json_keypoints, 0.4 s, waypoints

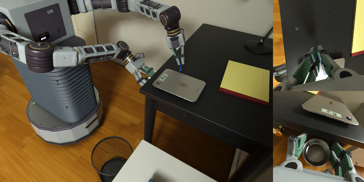R 710 130 705, 83 1 -56, 1 -100 -1, 77. L 823 252 814, 36 10 -93, 88 30 37, 7. Camera 1074 -564 1335, -40 62 -67, 84 55 1
{"right": {"points": [610.8, 128.6, 771.7, 710.1, 178.5, 705.2, 710.7, 81.3, 704.3]}, "left": {"points": [780.2, 240.0, 925.4, 835.2, 256.4, 819.1, 811.4, 248.2, 809.0]}}

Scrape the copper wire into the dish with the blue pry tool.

{"right": {"points": [611.1, 128.5, 771.8, 710.4, 173.7, 705.2, 711.0, 85.8, 704.5]}, "left": {"points": [803.0, 203.1, 915.8, 878.5, 214.5, 822.2, 855.0, 212.4, 807.2]}}
